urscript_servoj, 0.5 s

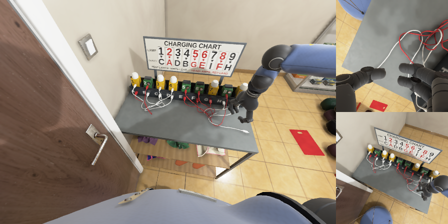R joints 108 64 -117 127 -78 -3 131, 582 -395 115, 3 -3 -100, 94 35 2, 25, tips 0 -24 159, 15 23 160, -15 23 160. Torso joints 701. Base. Camera 131 -5 710, 62 2 -79, 3 -100 -1
servoj([1.8768, 1.1156, -2.0341, 2.2147, -1.3590, -0.0538, 2.2803])
rq_move(213)
set_thumb([0.000, -0.024, 0.159])
set_index([0.015, 0.023, 0.160])
set_middle([-0.015, 0.023, 0.160])
set_torso([0.701])
set_base([0.000, 0.000, 0.0000])

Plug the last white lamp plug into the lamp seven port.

servoj([1.8124, 1.2684, -2.0972, 2.1658, -1.2823, -0.1055, 2.6734])
set_thumb([0.000, -0.025, 0.159])
set_index([0.015, 0.024, 0.160])
set_torso([0.702])
set_base([0.000, 0.000, 0.0004])
